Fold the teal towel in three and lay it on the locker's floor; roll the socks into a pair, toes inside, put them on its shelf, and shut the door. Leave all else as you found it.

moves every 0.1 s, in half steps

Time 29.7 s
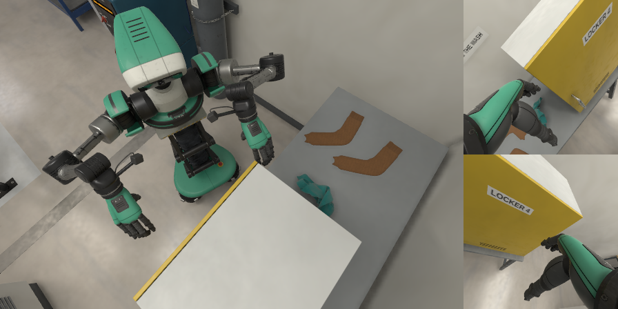C567 R422679277500600499551499414096t515488623i521606624m504606625r487607622l472604602e342680316 L508678330500600500450500587096t515512623i521394624m504394625r487393622l472396602e530672417

hold
R500494500 L500494502
R498484502e504492500 L498484502e501502490
R498470504e504480500 L498470502e499498482
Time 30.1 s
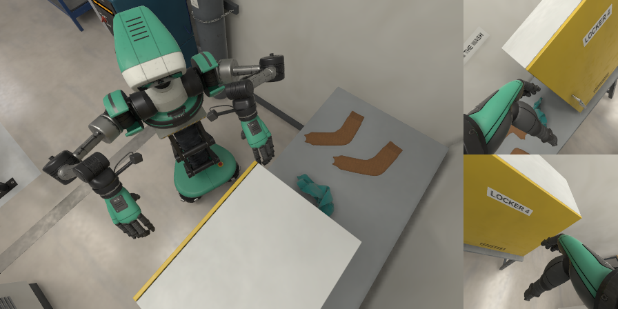C567 R422677277500600500551499414096t515488623i521606624m504606625r487607622l472604602e343680316 L508676330500600500450500587096t515512623i521394624m504394625r487393622l472396602e530672416

R498456504e504466504 L498456502e497486482
R498448502e508460503 L498450502e493478483
R500448500e508460503 L498448502e493474485
R500454500e504460504 L500454500e493472489
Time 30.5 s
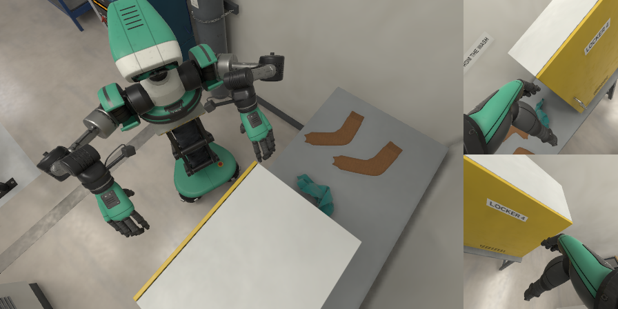C567 R422667277500600499551499414096t515488623i521606624m504606625r487607622l472604602e344672317 L507665331500600500450500587096t515512623i521394624m504394625r487393622l472396602e529668413

R500458500e500460504 L502458498e495470492
R500460500e500460504 L500460500e496470494
R502454500e502456504 L500454500e493466493
R502458500e500458504 L500458500e496468494
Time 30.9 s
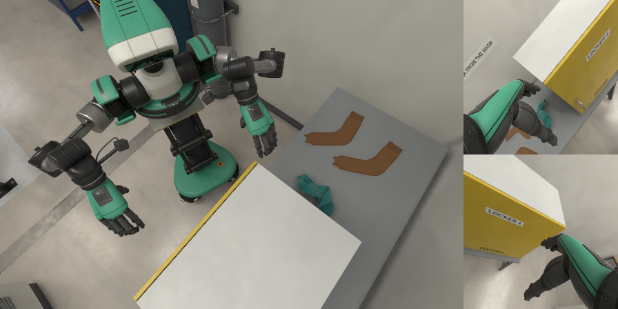C567 R422657277500600499551499414096t515488623i521606624m504606625r487607622l472604602e345663317 L508656330500600500450500587096t515512623i521394624m504394625r487393622l472396602e528661411

R500456500e500456504 L500458498e496466494
R500454500e500456504 L500456498e495466492
R500458498e500456502 L500458500e495468492
R500458498e500456502 L500456500e495468490
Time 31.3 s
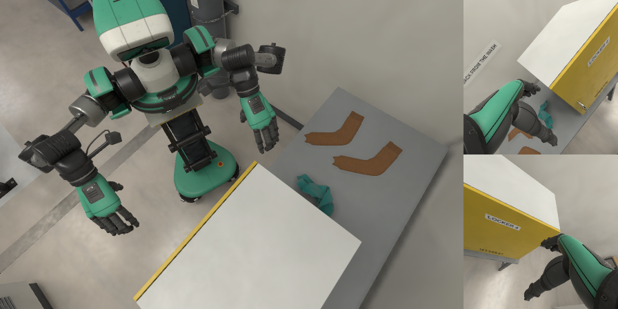C567 R422649277500600500551500414096t515488623i521606624m504606625r487607622l472604602e345654318 L508648330500600500450500587096t515512623i521394624m504394625r487393622l472396602e527655409

R500456498e500456502 L500454498e495468490
R500458500e500458502 L500460498e495472488
R502470500e498466500 L500470500e497480490
R502482500e498478500 L500482500e499492492
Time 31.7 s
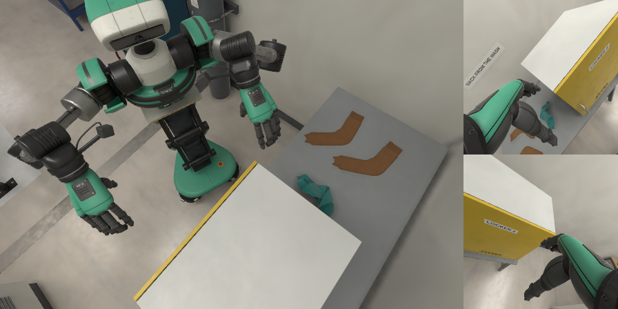C567 R422642277500600500551499414096t515488623i521606624m504606625r487607622l472604602e345646318 L508640330500600500450500587096t515512623i521394624m504394625r487393622l472396602e525649407

Le497502490
hold
hold
L500496500
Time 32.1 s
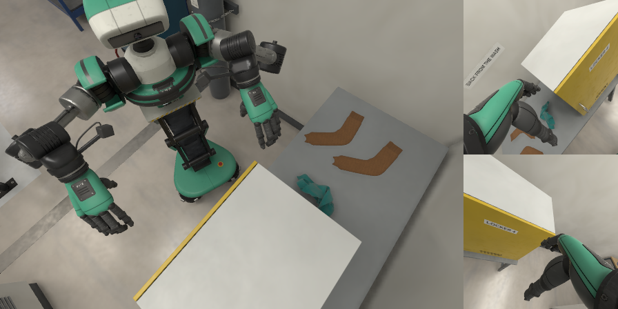C567 R422641277500600500551500414096t515488623i521606624m504606625r487607622l472604602e345645318 L508640330500600500450500587096t515512623i521394624m504394625r487393622l472396602e525649406

hold
B498499500
B489496499
B475491498
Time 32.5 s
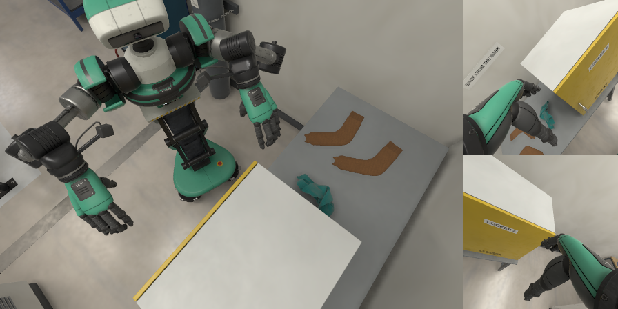C567 R422641277500600500551500414096t515488623i521606624m504606625r487607622l472604602e344645319 L508640330500600500450500587096t515512623i521394624m504394625r487393622l472396602e524649407

R491494507 B462486498
B456484498
B456484498
B462486497
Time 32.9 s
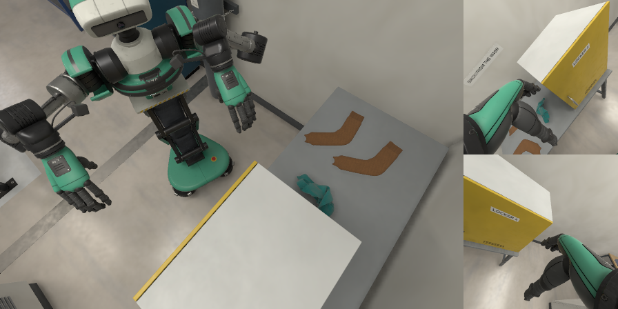C567 R403640292501600499550499413096t515488623i521606624m504606625r487607622l472604602e330644331 L489639344501600500451501587096t515512623i521394624m504394625r487393622l472396602e510649417

B475490498
hold
hold
hold
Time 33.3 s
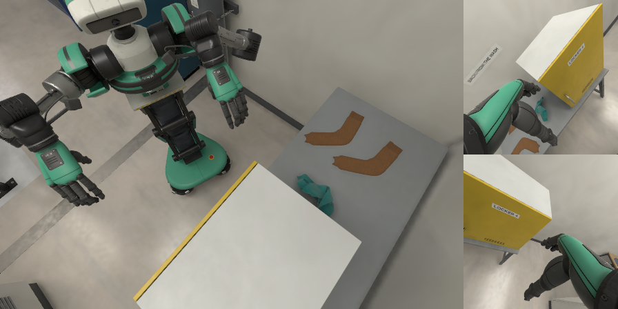C567 R400640294501600499550499413096t515488623i521606624m504606625r487607622l472604602e324644335 L486639346500600500451501587096t515512623i521394624m504394625r487393622l472396602e505649421

hold
hold
hold
hold
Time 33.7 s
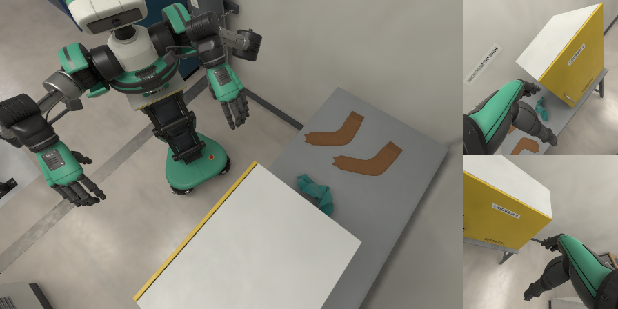C567 R400640294500600499550499413096t515488623i521606624m504606625r487607622l472604602e324644335 L486639346500600500451500587096t515512623i521394624m504394625r487393622l472396602e505649421

hold
hold
hold
hold
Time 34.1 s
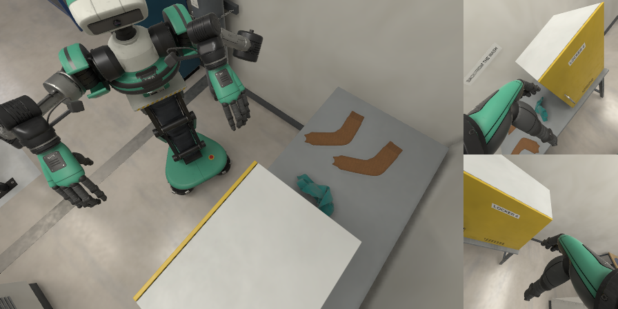C567 R402641293500600500550500413096t515488623i521606624m504606625r487607622l472604602e324644335 L488640345500600500451500587096t515512623i521394624m504394625r487393622l472396602e505649421

R498498504
R502500506502500496500
R514504505503502492500
R528510502507504487500
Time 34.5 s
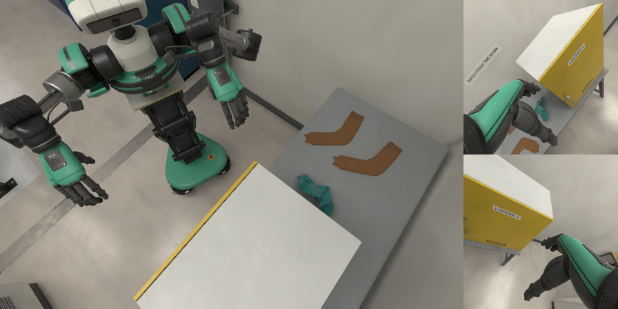C567 R402641294503600501549499413096t515488623i521606624m504606625r487607622l472604602e325645335 L487639346500600500451500587096t515512623i521394624m504394625r487393622l472396602e505649421

R540514503511506483500
R551518506514506479500
R559518509518508472500e510512495
R567520515522510468500e512512495
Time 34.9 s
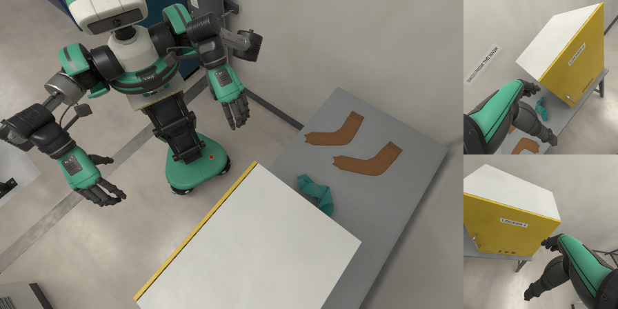C567 R415645295520597512545501410096t515488623i521606624m504606625r487607622l472604602e327647334 L487640345500600500451500587096t515512623i521394624m504394625r487393622l472396602e505649421

R574522518527512464500e512516495
R582524523535514461500e517524493
R588522525541516457500e517524493
R593520529549520456500
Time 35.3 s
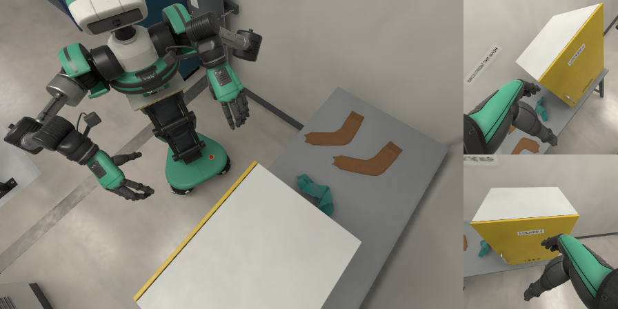C567 R430649300544585528538511408096t515488623i521606624m504606625r487607622l472604602e331651333 L487639345500600500451500587096t515512623i521394624m504394625r487393622l472396602e505649421

R593520531556522453500
R595516532564524453500e522540494
R591512533572526452500e520540496
R589508531583528453500e524538496
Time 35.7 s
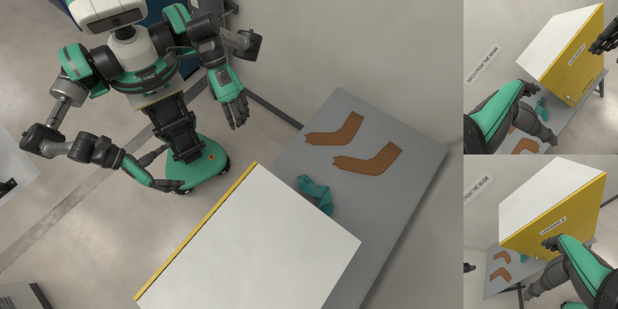C567 R453650308576541550531545416096t515488623i521606624m504606625r487607622l472604602e336658331 L487639345500600500451500587096t515512623i521394624m504394625r487393622l472396602e505649421

R584508527591528455500e526544498
R578510522601530456500e524550500
R571504514609530457500e526548502
R563512505615528461500e523554506
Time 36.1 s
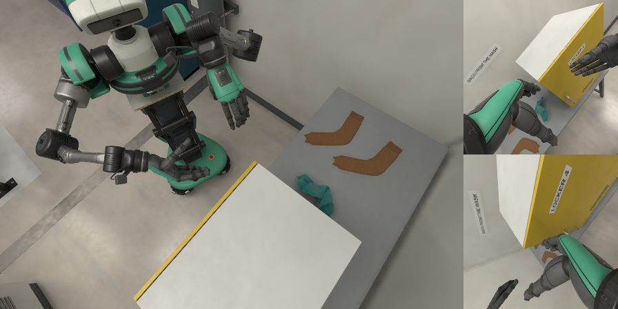C567 R469649312589480541538582457096t515488623i521606624m504606625r487607622l472604602e341667331 L487640345500600500451500587096t515512623i521394624m504394625r487393622l472396602e505649421

R554518496621528462500e525558508
R545526486627526464500e523556510
R538536479632524465500e523560514
R532546475636520467500
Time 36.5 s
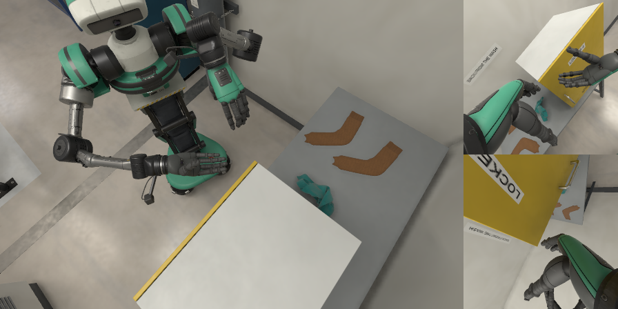C567 R478654306582444487558577526096t515488623i521606624m504606625r487607622l472604602e346679333 L487640345500600500451500587096t515512623i521394624m504394625r487393622l472396602e505649421

R528554476638518467500
R524558478638514467500
R521562484636510465500
R517566491633508463500
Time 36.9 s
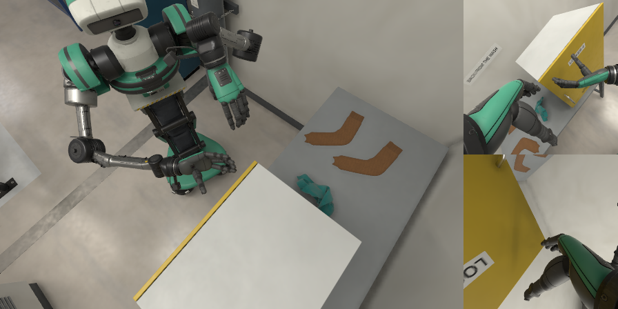C567 R482667300566467433573511567096t515488623i521606624m504606625r487607622l472604602e351689337 L487640345500600500451500587096t515512623i521394624m504394625r487393622l472396602e505649421

R516570495629508462500e529560536
R514570499627508460500e527554536
R514572503625506456500e525550536
R511576507621508456500e523546536
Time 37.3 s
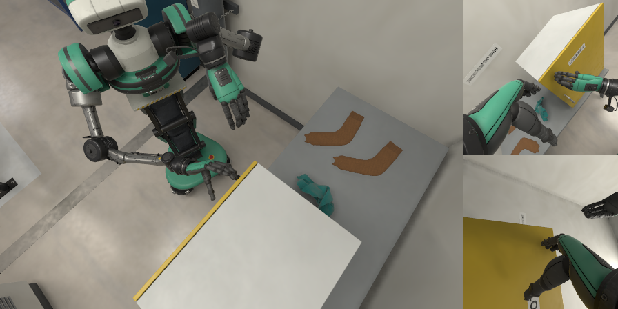C567 R485684299560517422568437538096t515488623i521606624m504606625r487607622l472604602e357700344 L487640345500600500451500587096t515512623i521394624m504394625r487393622l472396602e505649421

R509576509615510455500e521544538
R505574514611512455500e519540539
R503576516607514455500e519538539
R503576514601518458500e517534537
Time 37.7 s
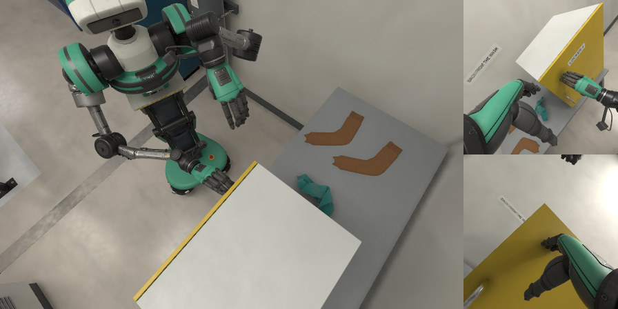C567 R485698302565548441546413481096t515488623i521606624m504607625r487607622l472604602e360709352 L487639346500600500451500587096t515512623i521394624m504394625r487393622l472396602e505649421

R501574516595520460500e517530537
R499572518587520461500e515528537
R497566518581522463500e513524535
R494562521574524466500e513522531
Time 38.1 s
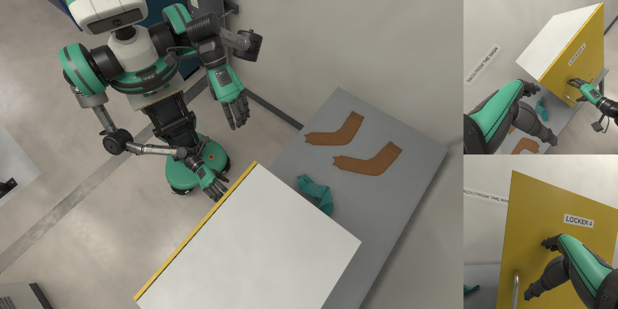C567 R486713306574558466516435426096t515488623i521606624m504606625r487607622l472604602e363715359 L487640345500600500451500587096t515512623i521394624m504394625r487393622l472396602e505649421

R492556523566524471500e510520529
R492554521558524473500e510518529
R491548519552522478500e508514525
R491542517545520480500e508512523
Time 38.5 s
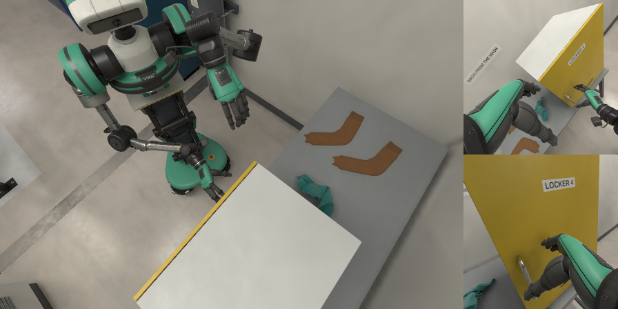C567 R484726311581554478490475404096t515488623i521606624m504606625r487607622l472604602e365719365 L487639345500600500451500587096t515512623i521394624m504394625r487393622l472396602e505649421

R493536517537518483500e506510520
R493530515531516487500e505508516
R495524512525514490500e505506512
R495516508517510493500e503504508
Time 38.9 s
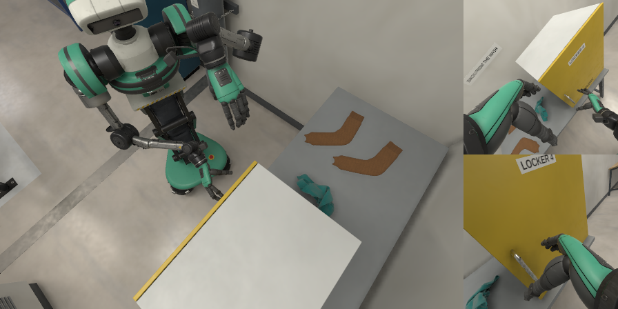C567 R483731314584550480478497402096t515488623i521606624m504606625r487607622l472604602e366720369 L487640345500600500451500587096t515512623i521394624m504394625r487393622l472396602e505649421

R496510506510506497500
R498504502
hold
hold
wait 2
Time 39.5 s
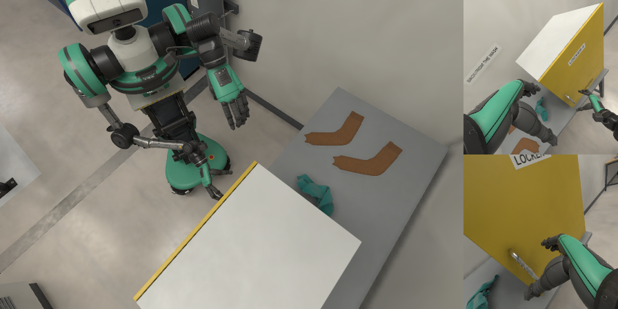C567 R483732315584550480477500403096t515488623i521606624m504606625r487607622l472604602e366721370 L487640345500600500451500587096t515512623i521394624m504394625r487393622l472396602e505649421

hold
hold
R498498502
hold
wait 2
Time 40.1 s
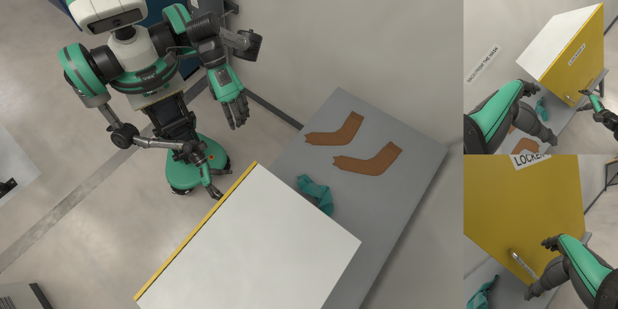C567 R482732315584550480477500403096t515488623i521606624m504606625r487607622l472604602e366721370 L487640345500600500451500587096t515512623i521394624m504394625r487393622l472396602e505649421

R502500500t500504501i500496501m500495500r500496500l500497502 L504510506498502500500t500496501i500504501m500504500r500505500l500503502e509502515
R504502498t500507501i500493501m500492500r500492500l500495503 L513524511498504498500t500494502i500503501m500502500r500506500l500504502e521502538
R506502500t500505501m500497500 L524546518496508498500t500477504i500512503m500508500r500506500l500505502e533510566
R508502499t500512502i500494501m500496500r500493500l500494503 L534562525494510498500t500494500i500506500m500504500l500502501e536526577
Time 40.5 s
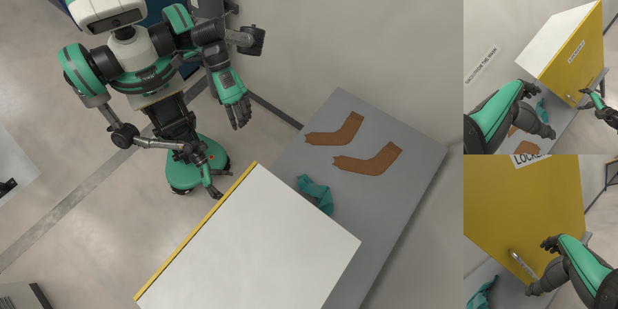C567 R483733314584550480477500403090t515494624i521599625m504601625r488599622l472600605e367720370 L490646347501600498454503589082t515498626i521403627m504400625r488400622l472401605e509650428

R510504499t500503500i500498500r500498500l500499501 L541576533492512499500m500505500r500505500l500504502
R510506499t500506500i500494500m500492500r500494500l501496502 L543584535492512497500t500503498i500501499m500505500r500505500l500507503
R510504497t500508499i500490499m500488500r500490500l501492503 L545586535492514497500t500499499i500503499m500505500r500505500l500505502
R508504497t500510500i500489500m500488500r500488500l500493503 L545586533492514497500t500495500i500507500m500507500r500507500l501506503
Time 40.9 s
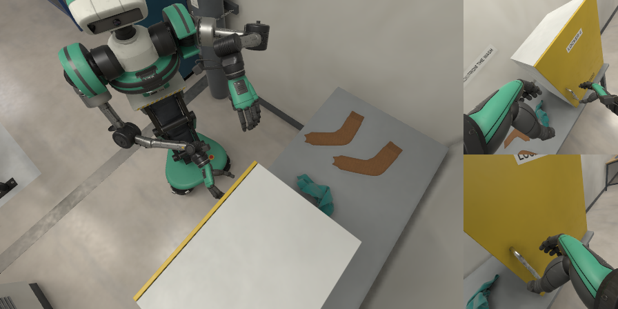C567 R485734314584550480477500403069t515505625i521589625m504590625r488590622l473592608e369720370 L499663354503600492463509592078t515499624i521407625m504405625r488406622l472406607e515660446

R508504497t500510500i500490500m500489500r500489500l500491502 L543586535492514497500t500495500i500504500r500505500l501505502
R510506497t500510500m500497500r500494500l500493501 L543584535492514497500t500495500i500506500m500505500r500505500
R512506497t501524497i500488499m500494499r500496500l500494500 L541580533492512497500t500496500m500505500r500505500
R512506497t500500499i500497500m500496500r500497500l500499499 L538572529494510498500t500494500i500503500m500502500
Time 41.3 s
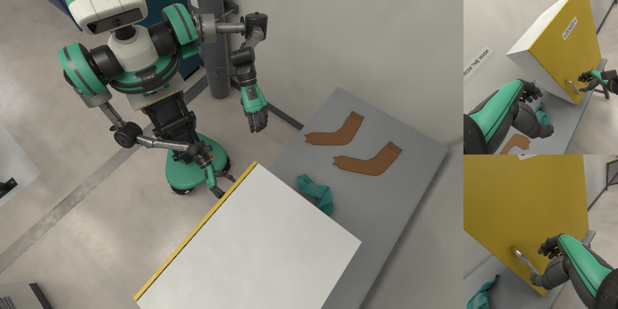C567 R487735314584550480477500403047t515519624i521579625m504583625r488582622l473583610e371719370 L507678359505599486471515595066t515494624i521413625m504411625r488412622l473411609e515665467

R514510497t500499500i500496500m500495500r500495500l500497500 L528554522494508498500t501480499i500509500m500506500r500502500
R520512494t499497501i500497501m500496501r500495500l500496500 L519536515496506498500t500497500i500502500m500501500
R526514494i500496500m500495500r500495500l500495500e523484490 L509518507t500505500i500498500m500501500
R529516492t500503500i500497500m500495500r500496500l500496500e524476480 Lt499510500
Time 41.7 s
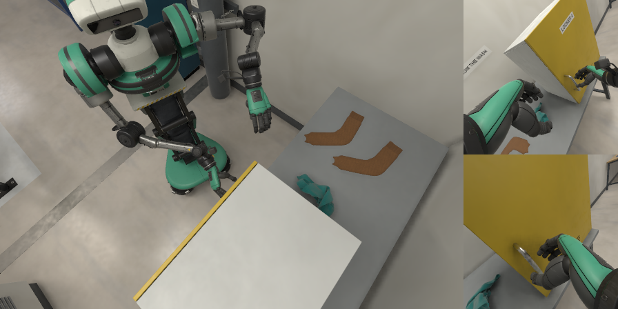C567 R492738313584550480477500403039t515520624i521573626m504575625r488575622l473578609e375717369 L511686363505598483475518595059t515489624i521416625m504414625r488414622l473411609e514664476

R527518492t501507499i500494499m500498499l500496500e524472478
R526516494502500500500t501516496i500490498m500496499e524472480
R520510496t500502500i500499500m500499500e519478484 Lt500501500
R512506497t499494501i500505501e513486489
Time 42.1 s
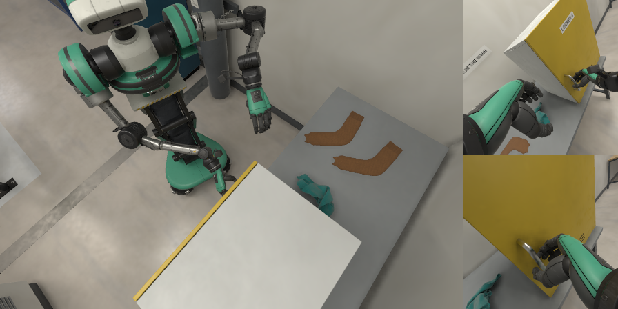C567 R497741311584550480477500403027t516528623i521568625m504572625r488573622l473575609e380712365 L511687363505598483475518595062t515492624i521414625m504414625r488414622l473411609e514664476

R504504498500500500500e506492496
hold
hold
hold
hold
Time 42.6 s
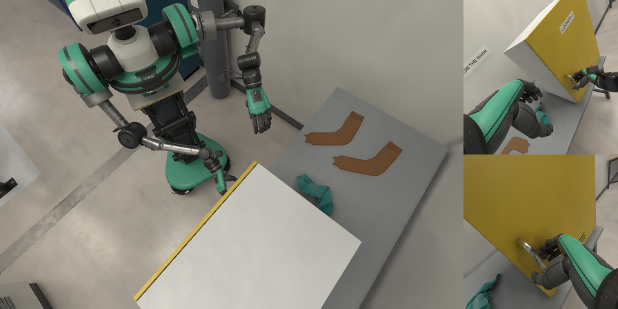C567 R497741311584550480477500403036t515521624i521573626m504573625r488573622l473575609e381711365 L511686363505598483475517595063t515492624i521414625m504414625r488414622l473411609e514664476

hold
Rt500505500i500494500m500496500r500495500l500496500
R500498500
Ri500494499m500496500r500495500l500495500
Rt500504500i500494499m500496500r500495500l500495500
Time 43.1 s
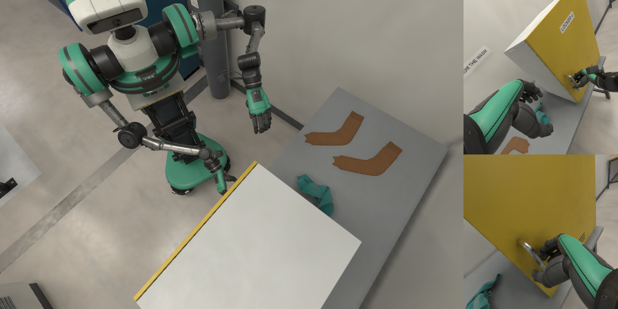C567 R497741311584550480477500403026t515526624i521566625m504568625r488568622l472570609e381711365 L511686363505598483475518595063t515492624i521414625m504414625r488414622l473411609e514664476

Ri500495500m500496500r500495500l500495500
Rt500503500m500496500r500495500l500495500
Rt500504500i500496500m500496500r500495500l500495500
Rt500504500i500495500m500496500r500495500l500495500
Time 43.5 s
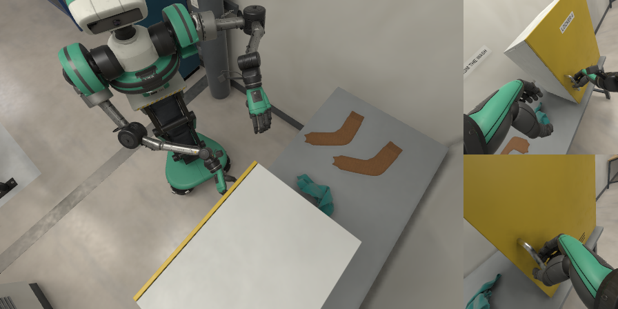C567 R497741311584550480477500403018t515530624i521561625m504564625r488562622l472564609e381711365 L511686363505598483475518595063t515492624i521414625m504414625r488414622l473411609e514664476

Rt500504500i500495500m500496500r500495500l500495500
Rt500504500i500495500m500495500r500495500l500494500
Rt500504500i500495500m500495500r500495500l500494500
Rt500504500i500495500m500495500r500495500l500494500
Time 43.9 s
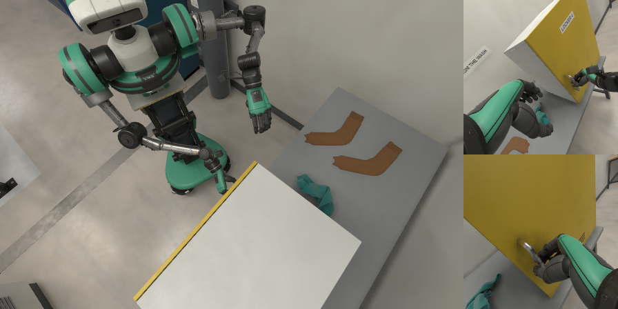C567 R497741311584550480477500403007t515535624i521555626m504558625r488556622l472557609e381711365 L511686363505598483475518595063t515492624i521414625m504414625r488414622l473411609e514664476

Rt500504500i500495500m500495500r500495500
Rt500499500m500495500r500500499
Rt500501500m500498500r500498499l500498500
Rt502518494i499491496m500497498r500496498l500496500
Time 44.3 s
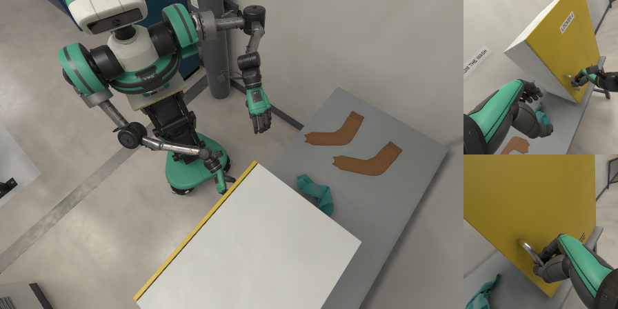C567 R497741311584550480477500403002t515535625i521551626m504553625r487554622l472553610e381711365 L511686363505598483475518595063t515492624i521414625m504414625r488414622l473411609e514664476

Rt504534484i498483492m500494496r501496498
Rt505538479i498482490m500492494r501494498
Rt505539477i498482490m501490494r501493497
Rt506539476i497481489
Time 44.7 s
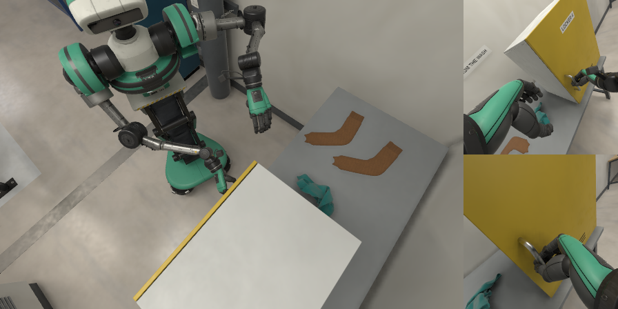C567 R498741311584550480477500403000t515540623i521548624m505552624r487555622l472550609e381711365 L512686363505598483475518595063t515492624i521414625m504414625r488414622l473411609e514664476

Rm501489495r502491496
Rt507538477i498480489m500490495
Ri498479489l500499500
R490500501502500498500r501491496
R477500508502498496500
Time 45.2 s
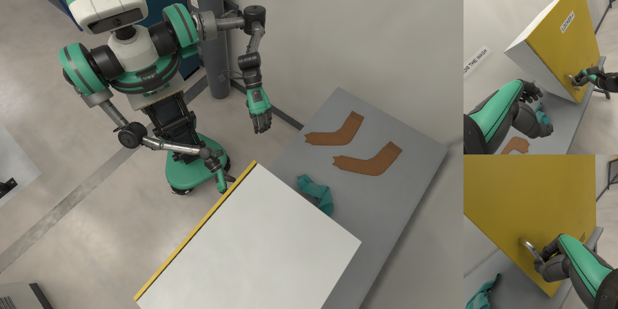C567 R498741312584550480477500403000t515540623i521548625m506551624r488555622l472549609e381711365 L512686363505598483475518595063t515492624i521414625m504414625r488414622l473411609e514664476

R455500520502496494500
R430500532499494492500
R409500539499492488500e389542497
R397502542499492486500t507539477m499492495r502492497e378536500
